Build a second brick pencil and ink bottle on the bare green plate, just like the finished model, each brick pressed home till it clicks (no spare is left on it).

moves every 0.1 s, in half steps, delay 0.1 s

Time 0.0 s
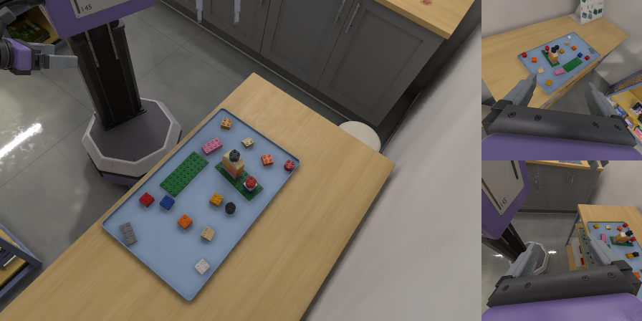C561 R404679420563555556576472441094e298675424 L501676460505558419400496492094e515672582

hold
B504500500
B516500500
B531500500
B545500500
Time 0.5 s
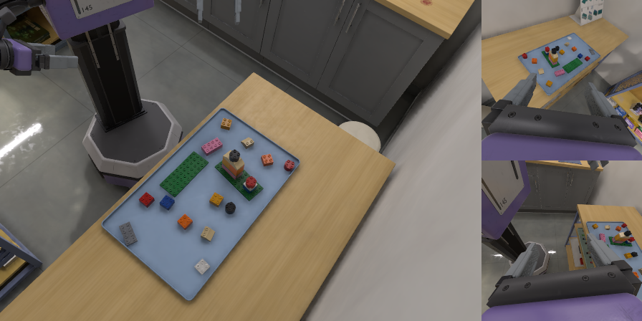C561 R405678419563555555576472441094e299675422 L502675458505558418400497492094e516672580

B555500500
B561500500
B561500500
B557500500
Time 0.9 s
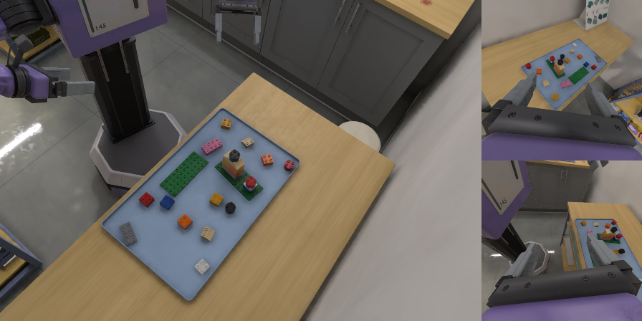C561 R420679398563555556576472441094e312675405 L517676438505558419400496492094e528672563

B548500500
B535500500
B519500500
hold
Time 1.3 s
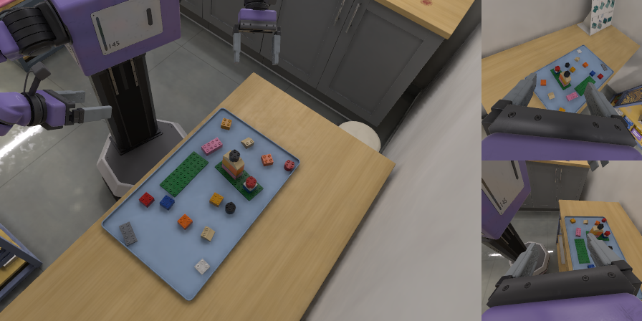C561 R431679383563554556576473441094e324675389 L528677422504559419400496492094e540672547

hold
hold
hold
hold
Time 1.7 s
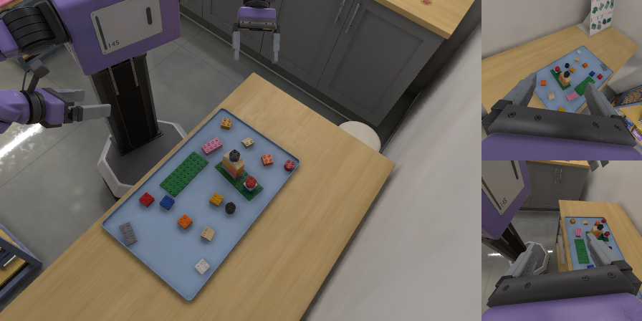C561 R430679385563555555576472441094e324675388 L527676424505558419400497492094e541672546

R507508478498508506500 L493502490499500512460
R508512462495516514500 L479500489501500522460
R509520440493528520500 L467498484500500534460
R512524424493534524500 L463498478500498542486
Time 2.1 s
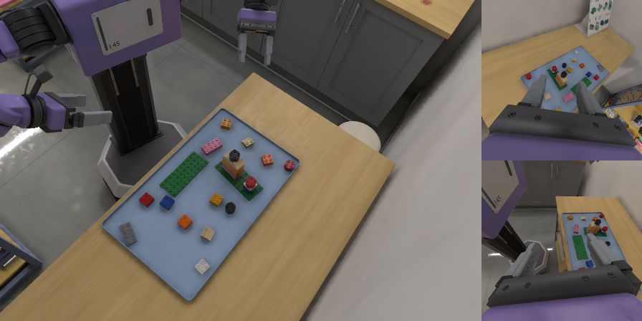C561 R432680380563558551574475437094e325675387 L526676422500559419401489492052e542671545

R514524413491538526500 L463498472502498546500
R517522409491540526500 L461496472502498548500
R515518407489540523500 L461492474504498548500
R515516405489542521500 L463490476504496548500
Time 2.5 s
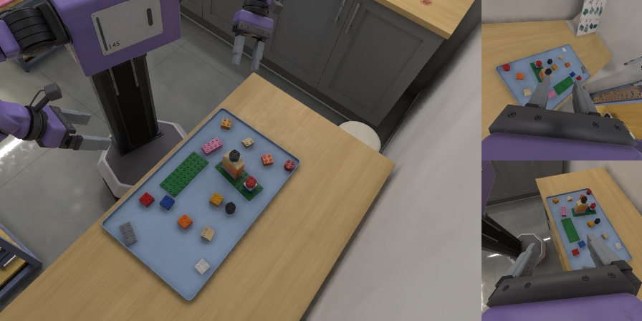C561 R434684365563570534562482423094e327670384 L519676418485558420408463490044e544668541

R513512403489542521500 L463488476504496546500
R515510401489544519500 L465488474504494546500
R517506399489544517500 L467486474506494546500
R519502399487546515500 L469484474506494546500
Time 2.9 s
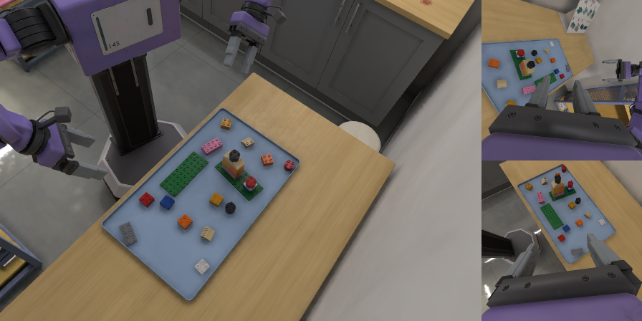C561 R436686349560579514543484411094e331663381 L513674413472554421422439486044e545665537

R521498397485546511500 L469482476506494546500
R523494397486546509500 L471482477508494546500
R527492395486546507500 L473482475508494546500
R533490394486546505500 L475482473510494545500
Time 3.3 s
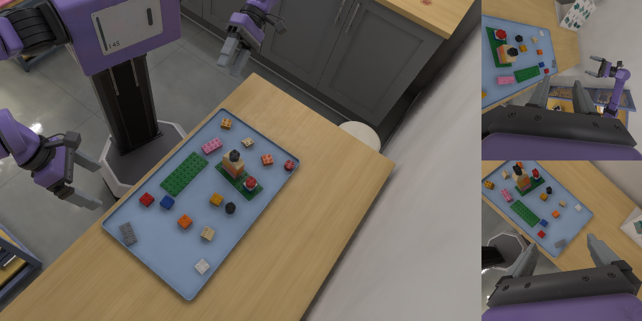C561 R440686329554584490516478404094e340654377 L507670409459547422445419479044e547662532

R541490394486546503500 L477480473510492545500
R547490396488548499500 L479478473510492545500
R557492399488548495500 L479478473510492547500
R565496401490548492500 L481478473510492547500
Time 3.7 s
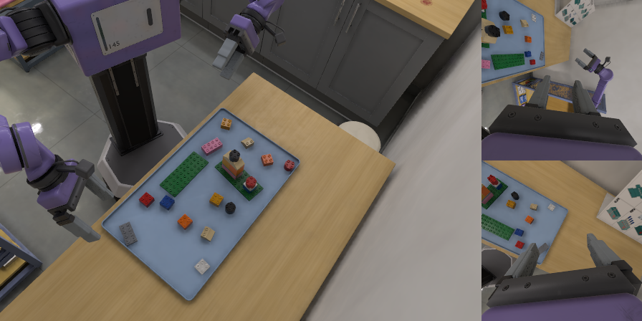C561 R447684311547583470490472405094e351647373 L503667404451540423470409472044e548659527

R577508408493546488500 L483480471512490545500
R584522414497546486500 L485480471512490545500
R590544424501544482500 L488480469512490545500
R593564437505542480500 L488480469512492545500
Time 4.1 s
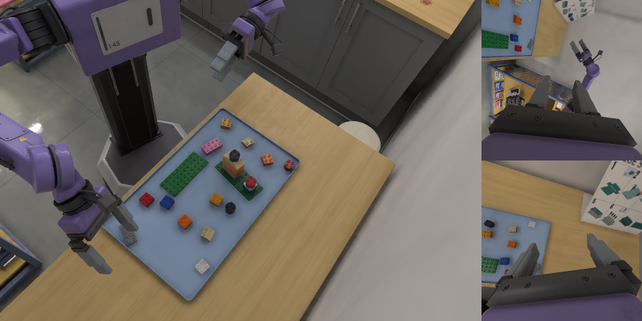C561 R459686297544579458466471411094e364645369 L500664400446533422493407465044e549658524

R590586454511536481500 L490480469514490545500
R583604472517532483500 L490480467514490543500
R573618488521528485500 L492480468514490543500
R562624499523526487500 L494482468514490543500
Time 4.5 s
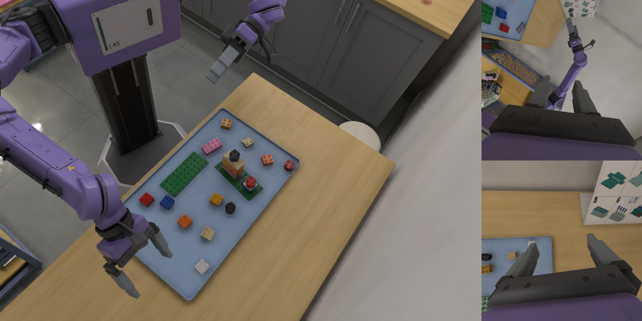C561 R474701289542578454445482419094e382650365 L499660394443525422520412457044e550657519

R552624511522522491500 L496484468516490545500
R543620518522518493500 L498484466516490545500
R531600520518512495500 L498486466516490543500
R521574515514508497500 L498486466516490543500
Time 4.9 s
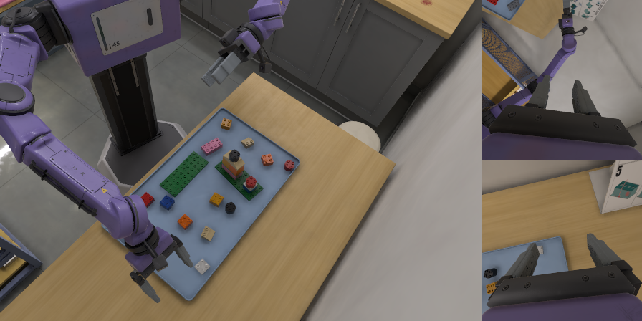C561 R483722290541582460434496425094e394660364 L498658388442518421544425451044e550656514

R511542511508504498500 L498488466516488543500
L500488466516488543500
L502492464516488543500
L504492464518490541500
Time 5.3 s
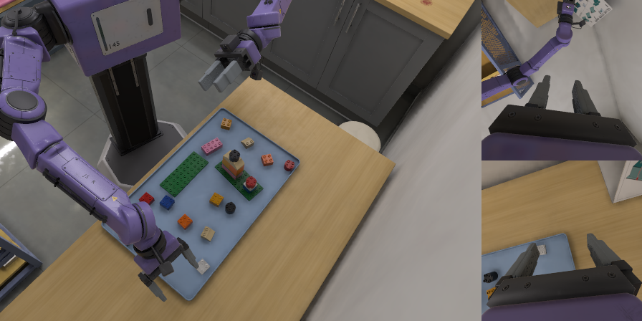C561 R485729292541583463432500427094e398665364 L498656382444511418564444448044e550655509

L504494464518490541500
L506496462518488541500
L506500464518488543500
L508500464518488543500
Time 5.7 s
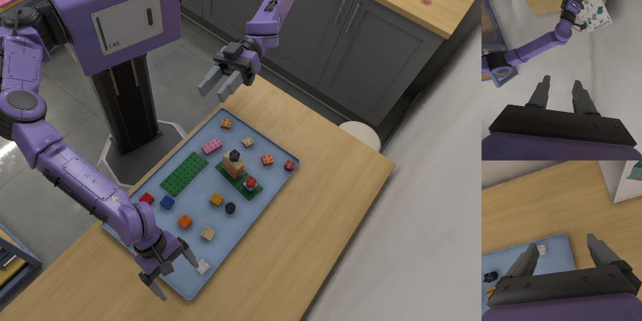C561 R485729292541583463432500427094e398665364 L498655376447507416579468448044e550655504

L508502464518488543500
L508504462518488541500
L508508462520488541500
L508508464520488541500
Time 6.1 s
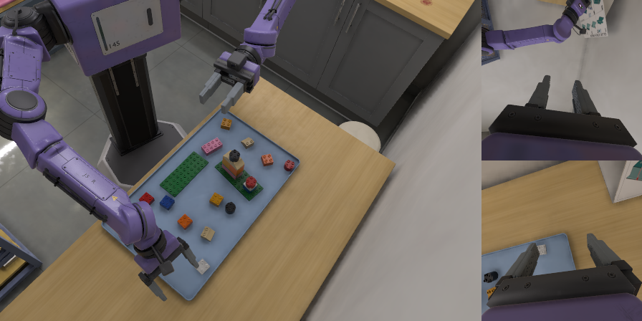C561 R485729292541583463432500427094e398665364 L500655369452504413587495451044e550655498

L508512464520486541500
L508514464520486541500
L508516464520486541500
L508516466518488537500
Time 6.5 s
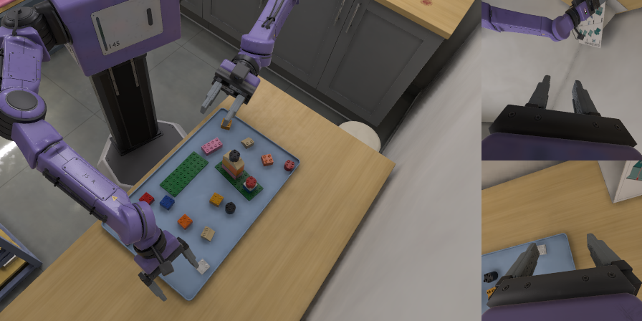C561 R485729292541583463432500427094e398665364 L501657363458504410589522459044e549655494

L505512478513492527500
hold
L500500498502498504500
hold
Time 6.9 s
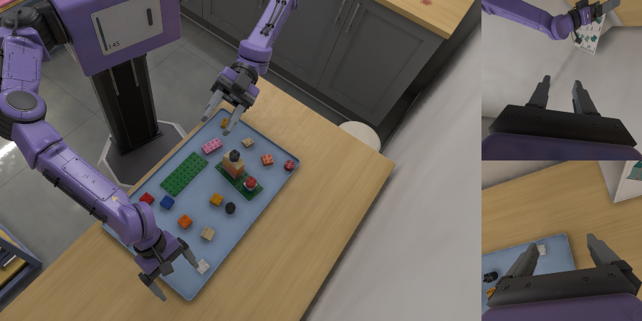C561 R485729292541583463432500427094e398665364 L502659359461504408586538466044e548655490

hold
L502508490507496512500
L505516478515490527500
L506524468518488537500
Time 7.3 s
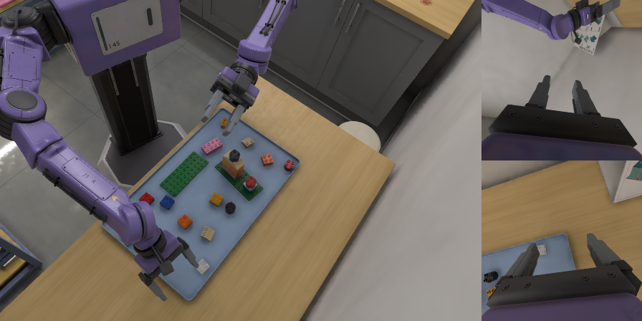C561 R485729292541583463432500427094e398665364 L502660358462505408585542468044e548655490

L506526466520486539500
L506530468520486539500
L505530470522484539500
L503534472522484539500
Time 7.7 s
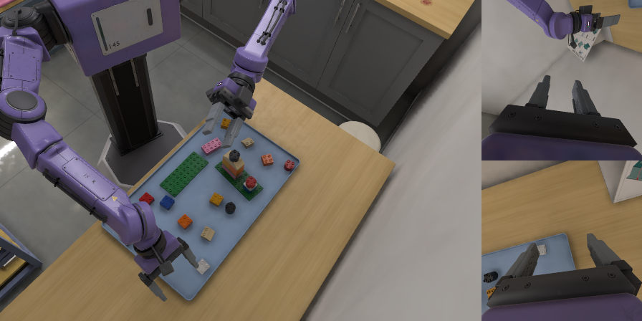C561 R485729292541583463432500427094e398665364 L503664353468508406575564481044e547655485

L503534474522484539500
L501536474522484539500
L501538474522484539500
L499540476522484539500
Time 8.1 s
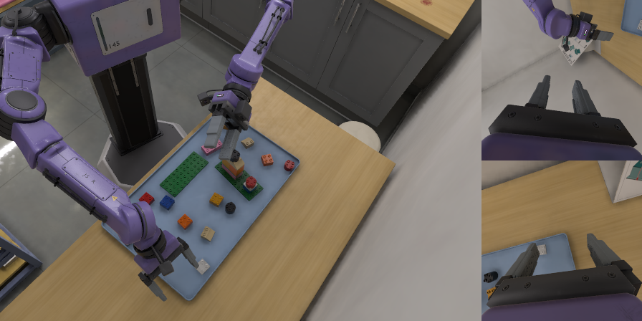C561 R485729292541583463432500427094e398665364 L503670348475515404559581497044e545655480

L499542478522484539500
L497544480522484537500
L495546482522484537500
L493548482522482537500
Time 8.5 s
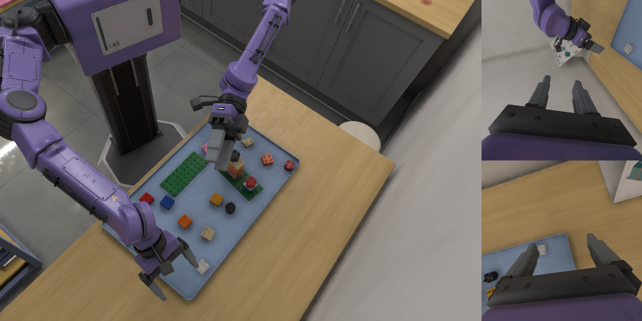C561 R485729292541583463432500427094e398665364 L503678344479523405538591513044e543655475

L491548484524482537500
L491548486524482537500
L489550487524482535500
L486552491524482535500
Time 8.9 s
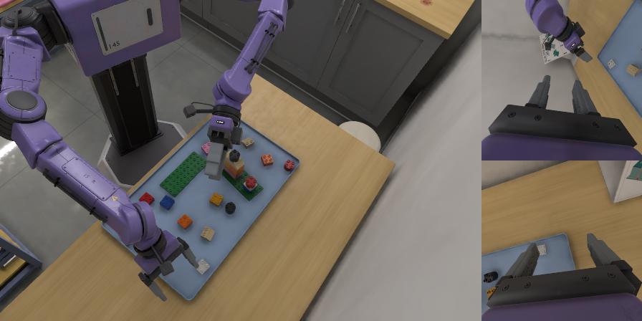C561 R485729292541583463432500427094e398665364 L501686341483532407515594530044e540655470

L484554491524482535500
L482554493524482535500e489520475
L482554495524482535500e489522475
L478554499526482535500
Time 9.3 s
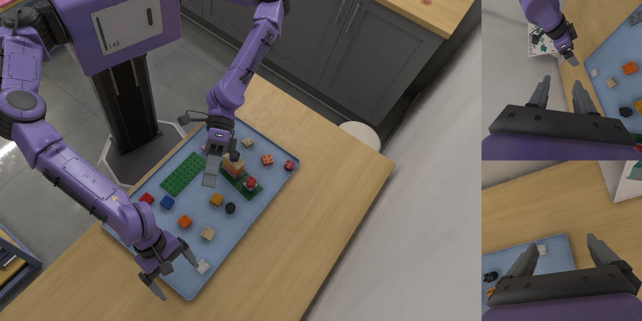C561 R485729292541583463432500427094e398665364 L499695339485542411491589544044e538657466

L478554501526480535500
L474554501526480533500
L472556503526480533500
L470556504526480531500
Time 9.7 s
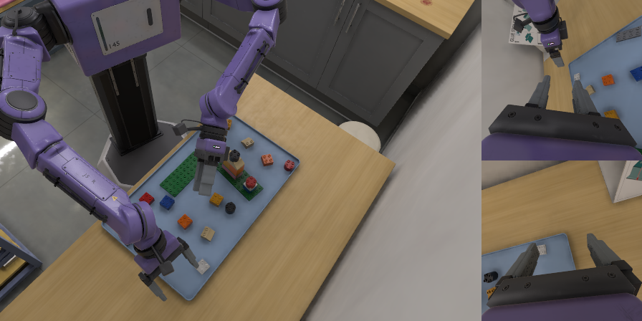C561 R485729292541583463432500427094e398665364 L495705339485553417468577555044e536660462

L470556508528480531500
L467556510528480531500
L465554512528480531500
L461554514528480531500
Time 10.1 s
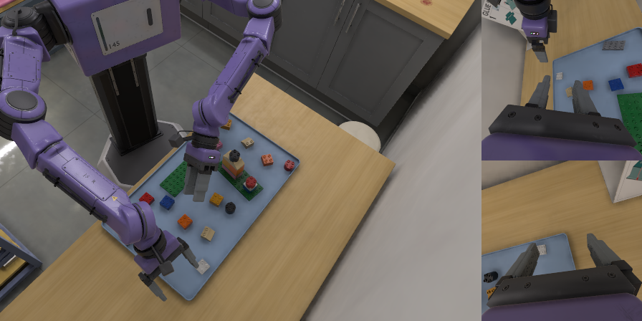C561 R485729292541583463432500427094e398665364 L489715341484564425448559561044e533663458

L459552516531478530500
L457552518531478530500
L457550520531478530500
L453550522531480530500
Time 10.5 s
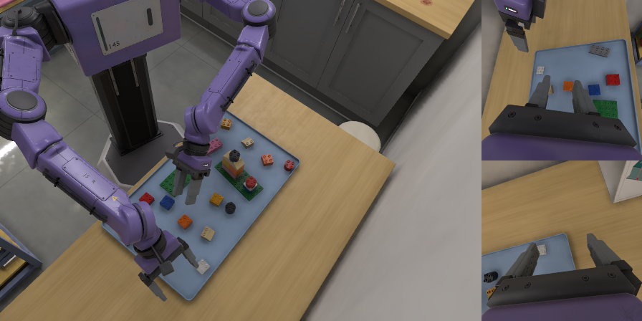C561 R485729292541583463432500427094e398665364 L482724343481573435431537562044e529667454

L453548524531480528500
R500500500 L451546526531480526500
L455540524529480523500
L461534522525484519500
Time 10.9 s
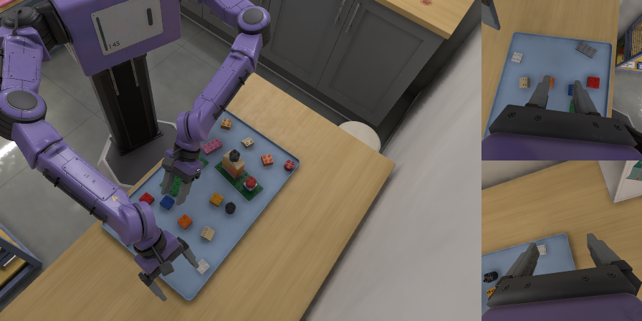C561 R485729292541583463432500427094e398665364 L473733348475582448418511557044e525671450

L469524516519488515500
L481514511512494509500
hold
L498502502502500502500
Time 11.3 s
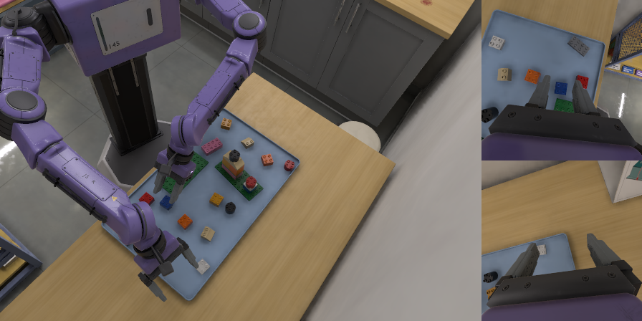C561 R485729292541583463432500427094e398666364 L469736350472584454415500553044e523673448

hold
hold
hold
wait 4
L500522502
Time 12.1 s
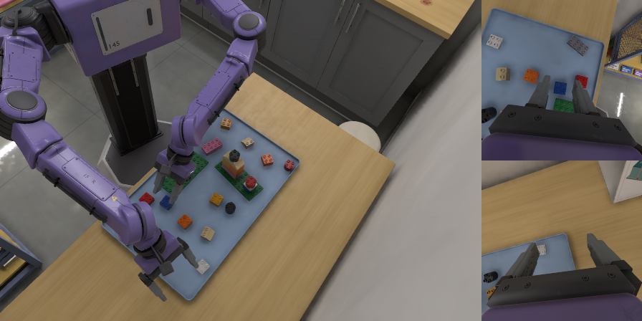C561 R485729292541583463432500427094e398666364 L469736350471584454415500553044e523673448

L498546504
L498570506498500500500
L498572504
L498562502
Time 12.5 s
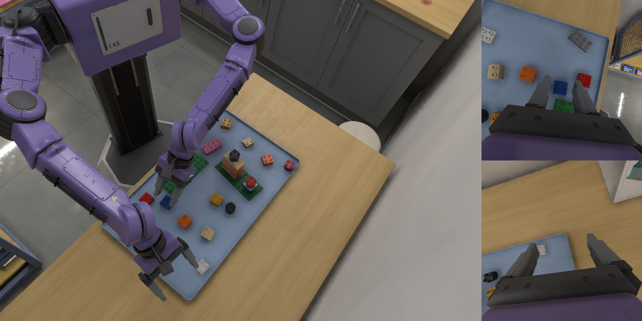C561 R485729292541583463432500427094e398666364 L469746351471584454415500553044e523678448

L498546502
L498526502
R502500502500500500462 L500512500500500500460
R511502511 L502502500500500500460
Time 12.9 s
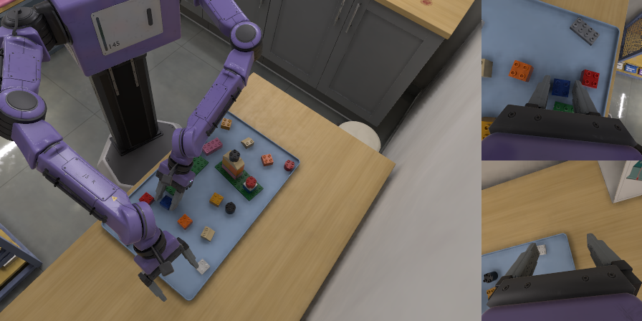C561 R485729292541583463432500427094e398666364 L469752351471584453415500553044e522681448

R525506521 L502498500500500500467
R546508538
R562510551 L500492502
R567514555 L502474504
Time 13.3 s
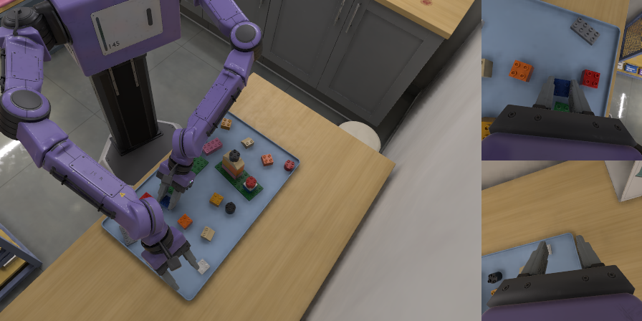C561 R490730296541583463432500427056e400665364 L469752351471584454415500553030e522682448

R560520551 L503456514500502500500
R542528536 L510452547500508500500
R525530523 L514464581500514500500
R509524510 L518488589500516500500
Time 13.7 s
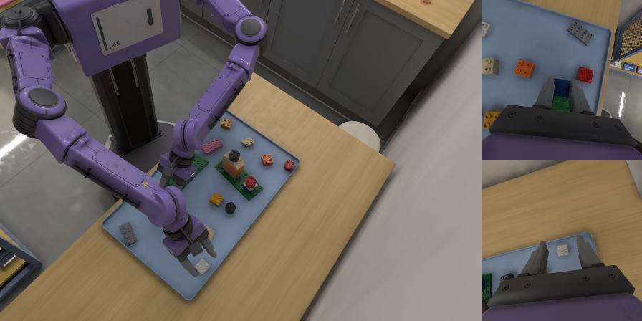C561 R499734303540583463432500427056e407666366 L470745355470584454416500555030e525678450

L514508577502514500500
L508520546502510500500
L503526522
hold
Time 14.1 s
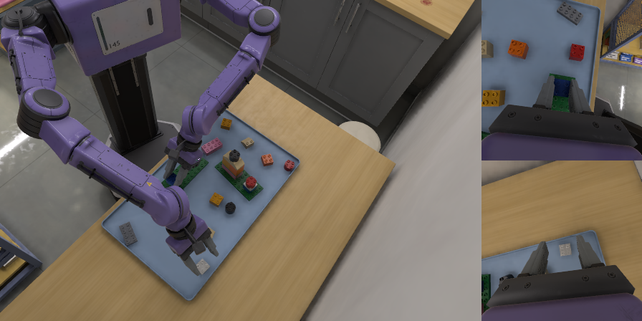C561 R500736305541583463432500427056e409668367 L472746367467584456421500561030e534676458

L500510502
hold
hold
hold
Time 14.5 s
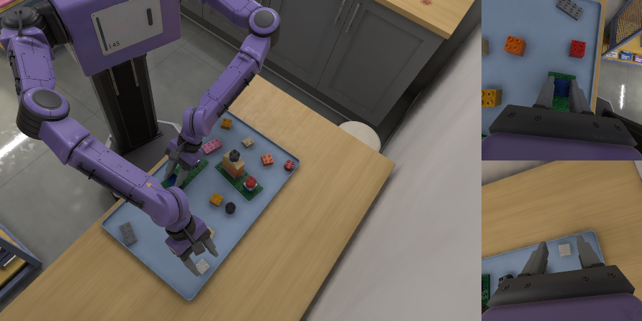C561 R500736304541583463432500427056e408668367 L472748367467584457421500561030e534677458

hold
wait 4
L498504500
L498506500
L498510500
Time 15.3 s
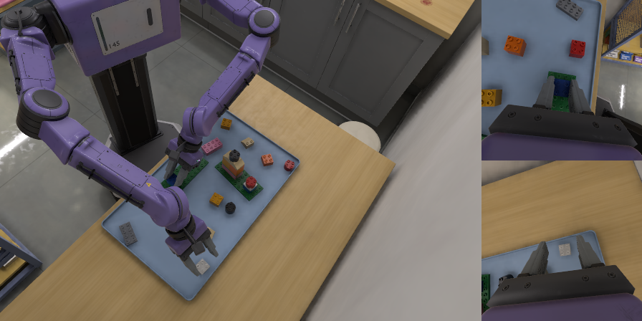C561 R500736304541583463432500427056e408668367 L472748367467584457421500561030e534677458

L500510500
L500514500
L500518500
L500524500
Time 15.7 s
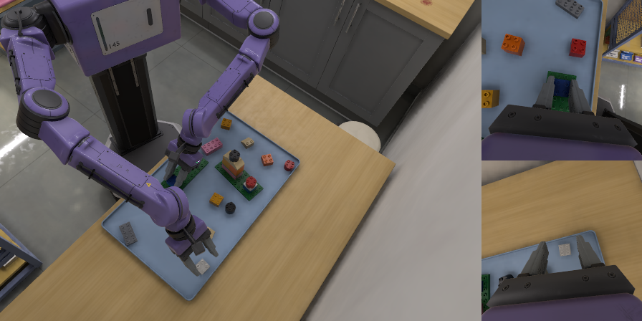C561 R500736304541583463432500427056e408668367 L472750367467584457421500561030e534678458

L500528500502500498500
L500524500
L500524500504500498500
hold
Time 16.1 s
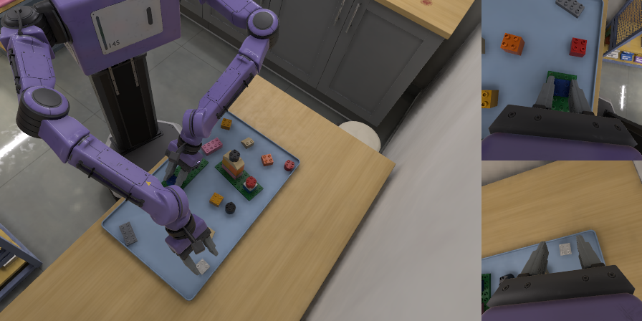C561 R500736305541583462432500427056e409668367 L472750367467583456421501561030e534679458

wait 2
L500512500
L500502500
L500500500
L500500500502500498511
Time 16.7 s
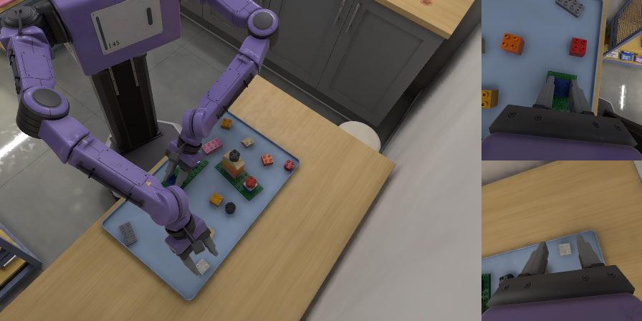C561 R500736305541583463432500427056e408668367 L472751367467584456421500561030e534678458

L500500500502500500500
L500498500
L500488500
L500478500
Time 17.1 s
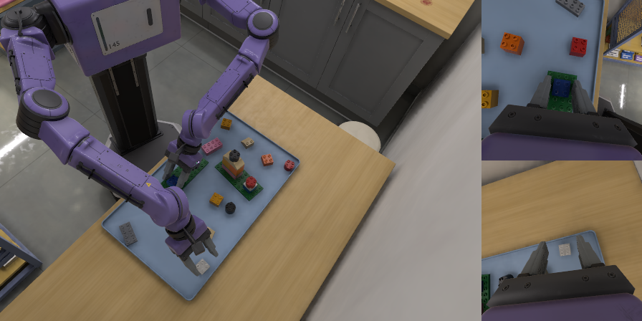C561 R500736304541583463432500427056e408668367 L472750367467584458421500561041e534678458

L498472500498500500500
L498472498
L498480498
hold
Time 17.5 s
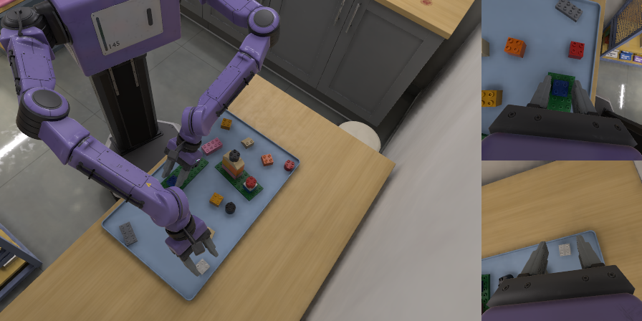C561 R500736304541583463432500427056e408668367 L472746367467584457421500561041e534676458

hold
L500500500500500502467
hold
hold
